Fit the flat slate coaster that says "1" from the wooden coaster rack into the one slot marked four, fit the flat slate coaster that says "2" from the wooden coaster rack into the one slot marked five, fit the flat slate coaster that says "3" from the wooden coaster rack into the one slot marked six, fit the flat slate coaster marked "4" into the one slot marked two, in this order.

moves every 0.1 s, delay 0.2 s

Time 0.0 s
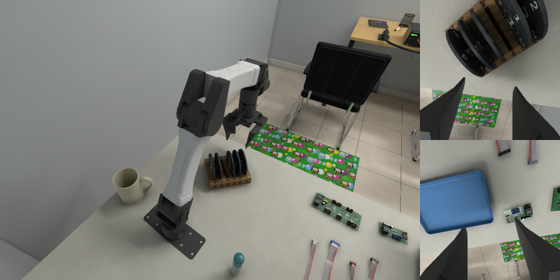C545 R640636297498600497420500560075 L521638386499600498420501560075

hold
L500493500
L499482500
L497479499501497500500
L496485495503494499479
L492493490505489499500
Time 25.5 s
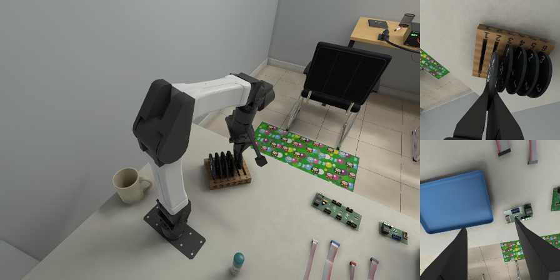C545 R640636297498600497420500560075 L521635371496595532402502483004

hold
hold
L501500500
L501501500500500500500
L500502501
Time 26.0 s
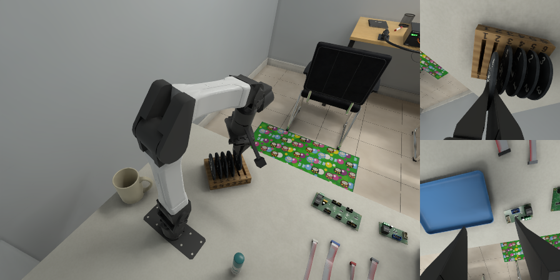C545 R640636297498600497420500560075 L521635371497595532401502483004

L500504501
L501506500
L500508500
L500512500
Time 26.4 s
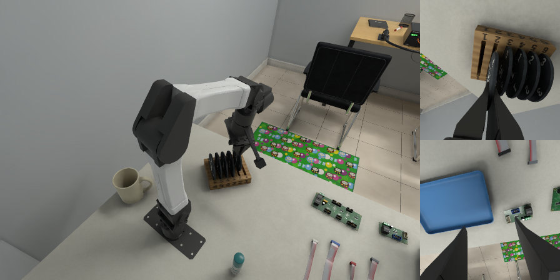C545 R640636297498600497420500560075 L521637370496595532401502483004

L500516501
L500516501
L501512500
L501507501
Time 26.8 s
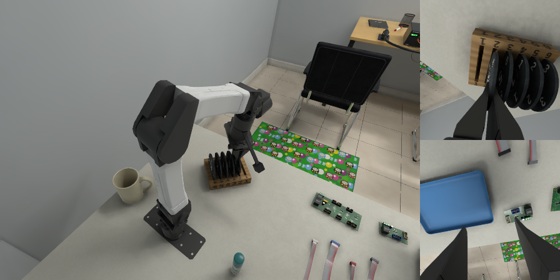C545 R640636297498600497420500560075 L521642370496595532402502483004

hold
hold
L501502500501500500510
L501502501500500500509
hold
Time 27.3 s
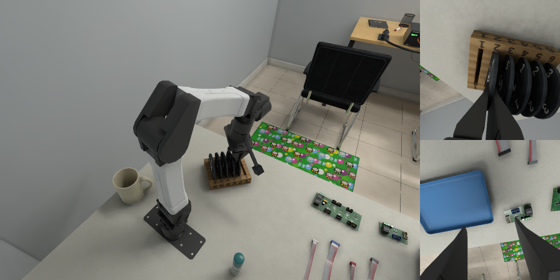C545 R640636297498600497420500560075 L521643370496595532402502483004

hold
L502496499
L501488496
L501479494
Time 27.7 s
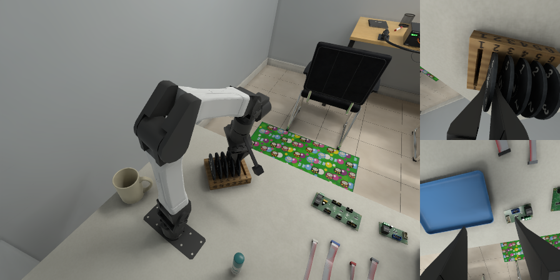C545 R640636297498600497420500560075 L521644370496595531402501483013

L502472493
L502467492501500499524
L502462490
L502461491501500499540
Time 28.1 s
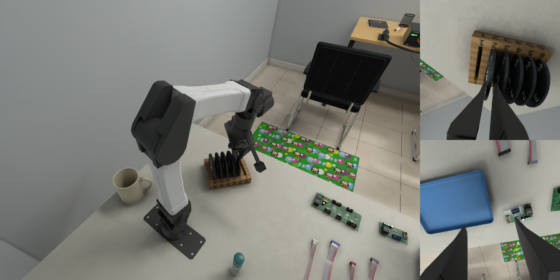C545 R640636297498600497420500560075 L521636368496595531402501483016

L502464493500500500538
L501475495
L501486497
hold
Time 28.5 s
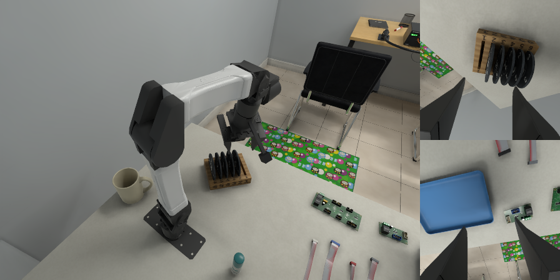C545 R640636297498600497420500560075 L522622365496595531402502483075

hold
hold
hold
hold
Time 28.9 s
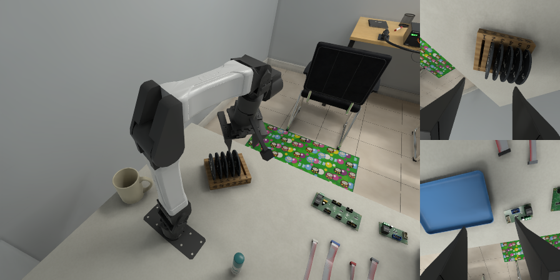C545 R640636297498600497420500560075 L522621364496595531402502483075

hold
hold
hold
hold
